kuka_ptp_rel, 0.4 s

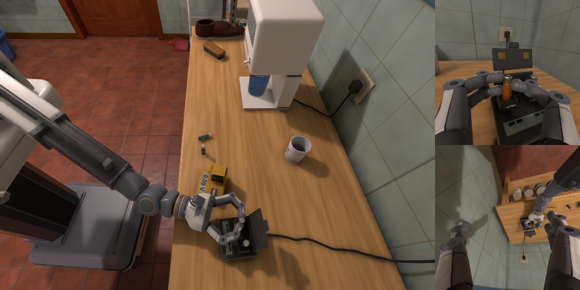R joints 12 135 20 0 -115 -97, 438 -253 338, 34 -7 -94, 9 99 -4, 126, tips 0 -75 146, 12 74 147, -12 74 147. L joints -26 72 186 -138 -24 -130, 808 -128 68, 98 -18 0, -18 -98 1, 9, tips 0 13 128, 12 -13 130, -12 -13 130. Torso joints 626. Camera 738 -251 589, -2 56 -83, 100 6 2

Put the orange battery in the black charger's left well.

L: PTP_REL {A1 -0.04, A2 -0.24, A3 1.0, A4 -0.29, A5 -0.20, A6 0.33}
L: GRIP(12.1)
L: SET_thumb({thumb_x 0.0, thumb_y 6.4, thumb_z 2.6})
L: SET_index({index_x 0.0, index_y -5.6, index_z 2.0})
L: SET_middle({middle_x 0.0, middle_y -6.0, middle_z 2.3})
